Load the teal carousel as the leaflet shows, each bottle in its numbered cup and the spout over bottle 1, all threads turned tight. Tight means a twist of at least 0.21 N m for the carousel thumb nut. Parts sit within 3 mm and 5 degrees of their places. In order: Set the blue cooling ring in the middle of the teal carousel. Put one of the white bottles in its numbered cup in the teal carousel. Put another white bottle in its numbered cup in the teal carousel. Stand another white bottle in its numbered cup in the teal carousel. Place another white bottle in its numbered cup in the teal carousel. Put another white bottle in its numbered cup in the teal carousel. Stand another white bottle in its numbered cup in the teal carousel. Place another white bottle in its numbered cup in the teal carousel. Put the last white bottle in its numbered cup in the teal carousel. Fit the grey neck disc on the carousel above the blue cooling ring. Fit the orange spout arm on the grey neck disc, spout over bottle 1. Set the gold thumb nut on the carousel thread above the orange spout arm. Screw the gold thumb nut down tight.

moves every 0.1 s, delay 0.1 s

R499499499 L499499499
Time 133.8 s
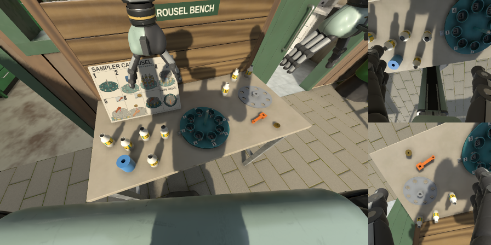C555 R604558347500600499400500495126t500425645i523574647m500574647r477574647e601486271 L476562335500600500600500506126t500576645i523426647m500426647r477426647e422483280

B500498502
R499499498 B500492506
B501484513
B502475519
B503468525
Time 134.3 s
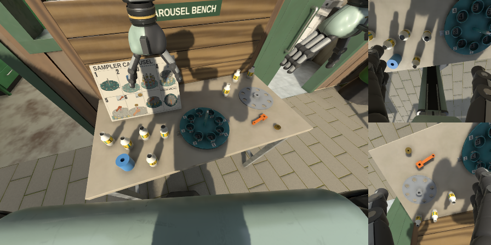C555 R605558347500600499400500495126t500425645i523574647m500574647r477574647e602486271 L476562335501600500600499506126t500576645i523426647m500426647r477426647e422483281

L503500499 B503461531
B504455536
B504450540
B505445544
B505442547
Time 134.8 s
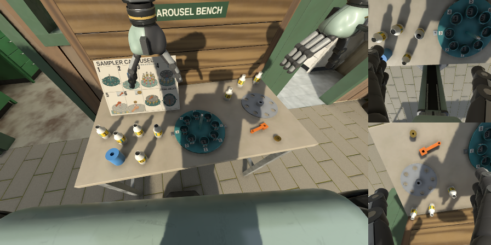C555 R605558348500600499400500495126t500425645i523574647m500574647r477574647e600486270 L476562335500600500600500506126t500576645i523426647m500426647r477426647e420483282

B506439548
B507436551
B507436551
B506437550
B506437551
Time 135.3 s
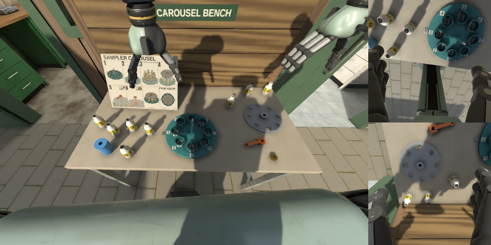C555 R604558348500600499400500495126t500425645i523574647m500574647r477574647e598486270 L476562335500600500600500506126t500576645i523426647m500426647r477426647e419483282

B506439550
B505442546
B505447542
B504450539
B504457534
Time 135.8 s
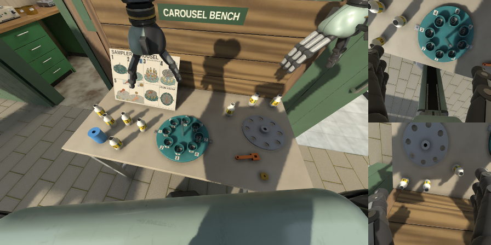C555 R604558348500600499400500495126t500425645i523574647m500574647r477574647e599486270 L475562335500600500600500506126t500576645i523426647m500426647r477426647e419483281

B503464529
B502470524
B501477518
B501486512
B501494506
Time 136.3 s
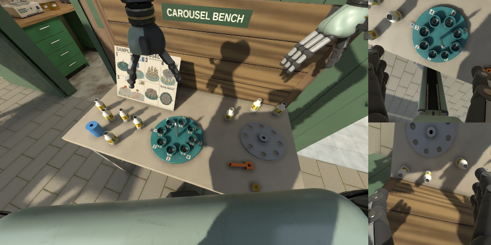C555 R604558347500600499400500495126t500425645i523574647m500574647r477574647e600486271 L475562335500600500600500506126t500576645i523426647m500426647r477426647e420483280

hold
hold
hold
hold
hold
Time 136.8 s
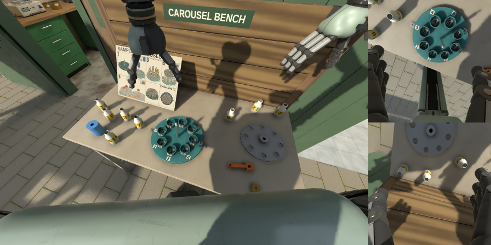C555 R604558347500600499400500495126t500425645i523574647m500574647r477574647e602486271 L476562335500600500600500506126t500576645i523426647m500426647r477426647e422483280

hold
hold
hold
hold
R500499498
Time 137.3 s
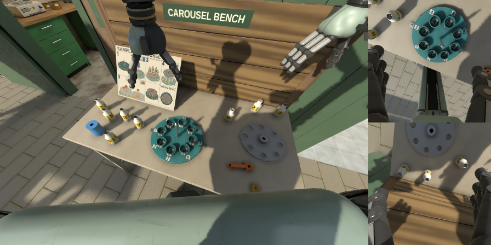C555 R604558347500600499400500495126t500425645i523574647m500574647r477574647e601486271 L476562335500600500600500506126t500576645i523426647m500426647r477426647e422483280

R502498498
R504496497501501500500
R507495495502502501500
R510493493503503501500
R514492492503503501500
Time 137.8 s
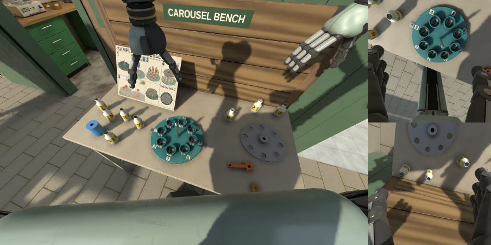C555 R607557346499600501400499497126t500425645i523574647m500574647r477574647e603486270 L476562335500600500600500506126t500576645i523426647m500426647r477426647e422483280

R516492491503504501500
R518491490504505501500
R520491489504505502500e509501484
R522491487505505502500e510501482
R524492485505505502500
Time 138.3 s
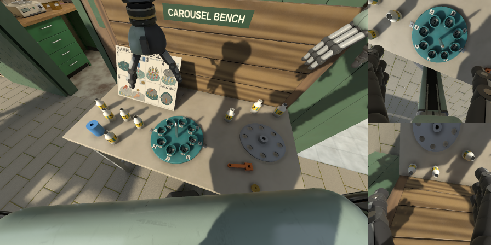C555 R618553342496600508400496505126t500425645i523574647m500574647r477574647e608486262 L476562335500600500600500506126t500576645i523426647m500426647r477426647e422483280

R525493483505506503500
R526495482505506504500
R525497482506506504500
R525499482506506504500e516511476
R525502480506506505500e516513476
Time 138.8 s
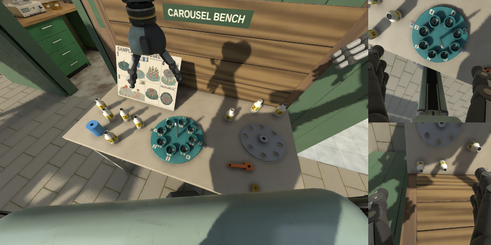C555 R632550333491598520402488515126t500425645i523574647m500574647r477574647e618491249 L476562335500600500600500506126t500576645i523426647m500426647r477426647e421483280

R522505481506506506500e517517478
R521509482505505507500e517520479
R519512484505504507500
R516515486506504507500
R512517488506504508500
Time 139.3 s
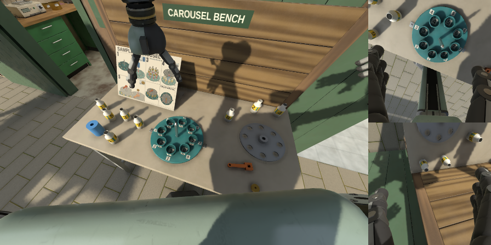C555 R644556325481593531406473522126t500425645i523574647m500574647r477574647e627501235 L476562335500600500600500506126t500576645i523426647m500426647r477426647e421483280

R509520491505503508500
R505523495504501508500
R501526498504500508500
R498530501504498508500e515537498
R494534504503497508500e515539504
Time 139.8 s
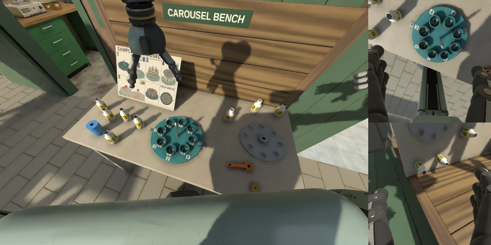C555 R647569322467585540413456522126t500425645i523574647m500574647r477574647e636518227 L475562335500600500600500506126t500576645i523426647m500426647r477426647e421483281

R489537508502495507500e512536508
R484540511502493506500e510535512
R478543513501491505500e509537518
R473542515500490504500e506533525
R470541517500488503500e504529528
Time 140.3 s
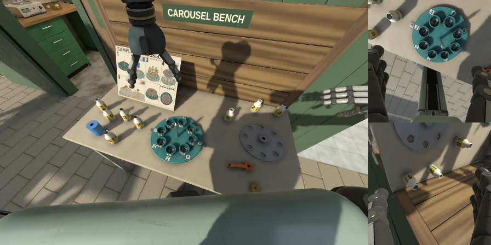C555 R639591329452579538417445509126t500425645i523574647m500574647r477574647e643539232 L475562335500600500600500506126t500576645i523426647m500426647r477426647e421483281

R467538518500487502500e502524530
R464532518500486500500e500520533
R462528518500485499500
R463523518501485497500
R465519517501485496500e494507536 Le501500501
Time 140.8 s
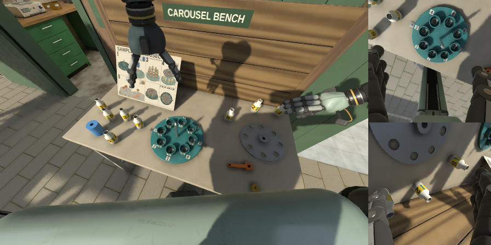C555 R620610339442578523418444487126t500425645i523574647m500574647r477574647e643551248 L475562335500600500600500506126t500576645i523426647m500426647r477426647e421483280

R468514516501485495500e492501534
R467511518502483493500e491495538
R472508516501484491500e489491536
R478504513501485491500e489490533
R484500511502486490500e490487527
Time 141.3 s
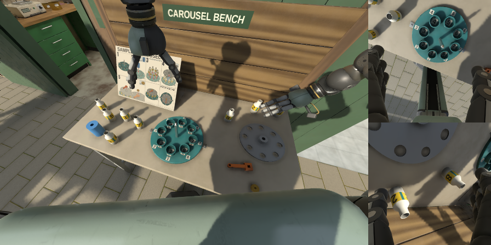C555 R605617347448585508420454462126t500425645i523574647m500574647r477574647e639551266 L475562335500600500600500506126t500576645i523426647m500426647r477426647e421483280

R488499509502487490500e488484525
R492496509502488489500e488483523
R496494509502489489500e487480521
R499492508502490489500e488480517
R502491506502491489500e488480515
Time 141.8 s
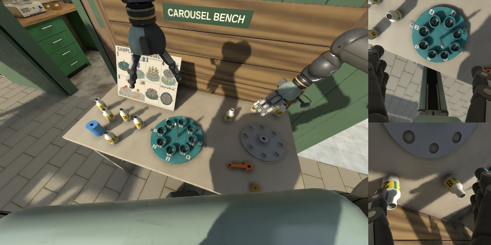C555 R601616353464593501424471442126t500425645i523574647m500574647r477574647e633542278 L476562335500600500600500506126t500576645i523426647m500426647r477426647e421483280

R505491505502492489500e488479513
R508490504501493489500e488480511
R510489503501494489500e488481510
R511488503501494490500e489482508
R511489502501495491500e490484507
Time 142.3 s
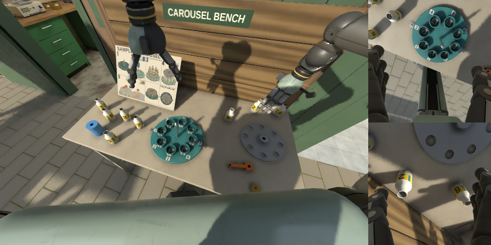C555 R606611356484599500429488431126t500425645i523574647m500574647r477574647e628531283 L476562335500600500600500506126t500576645i523426647m500426647r477426647e421483280

R510490501501496492500e491485506
R509491500500497493500e492487504
R509492500500498494500e493490504
R507493500500498495500e493491504
R505493500500498496500
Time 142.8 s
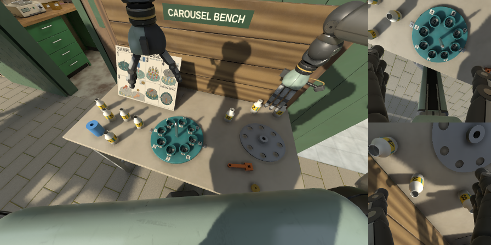C555 R612607357497600500433498426126t500425645i523574647m500574647r477574647e624524285 L476562335500600500600500506126t500576645i523426647m500426647r477426647e421483280

R503495499
R501497499501500499500
hold
hold
hold
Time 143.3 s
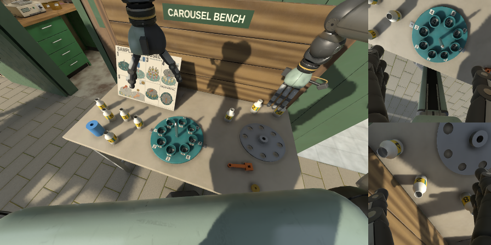C555 R614605358500600500434500425126t500425645i523574647m500574647r477574647e623522285 L476562335500600500600500506126t500576645i523426647m500426647r477426647e421483280

hold
hold
R499498498
R498497497
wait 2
L498500499500499500500
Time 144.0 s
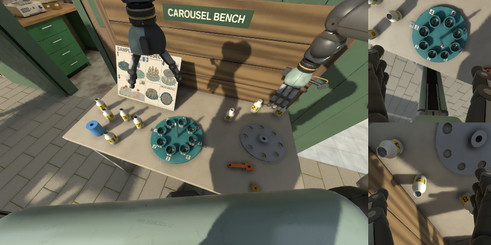C555 R614605357500600500434500425126t500425645i523574647m500574647r477574647e623522285 L476562335500600500600500506126t500576645i523426647m500426647r477426647e421483280

R500500499t500503500i500496500m500496500r500496500 L490505499500494500500
R502500500500501500500t500507500i500493500m500493500r500493500 L480511499500488500500t500498500i500502500m500502500r500502500
R502501500t500510500i500491500m500491500r500491500 L468518500500481500500t500495500i500505500m500505500r500505500
R502501500500502499500t500510500i500490500m500490500r500490500 L460523500500476500500t500492500i500508500m500508500r500508500
R504501501500503499500t500509500i500490500m500490500r500490500 L456526500500473500500t500490500i500510500m500510500r500510500
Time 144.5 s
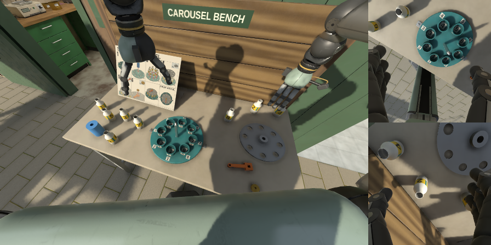C555 R615606358500600500433500426114t500433646i523565647m500565647r477565647e623522285 L466568336500600499596500528124t500572645i523430647m500430647r477430647e414486281

R506502502500503500500t500507499i500490499m500490499r500490499 L454527500501471500500t500490500i500510500m500510500r500510500
R507503501500503500500t500506499i500489499m500489499r500489499 L455526500501472500500t500492500i500510500m500510500r500510500
R508503501500504500500t500506500i500489500m500489500r500489500 L455527500500471500500t500493500i500510500m500510500r500510500e470519496
R508503502500504500500t500507500i500489500m500489500r500489500 L455527500500471500500t500494500i500511500m500511500r500511500
R508504503500505500500t500508499i500489500m500489500r500489500 L455526500500472501500t500493500i500511500m500511500r500511500
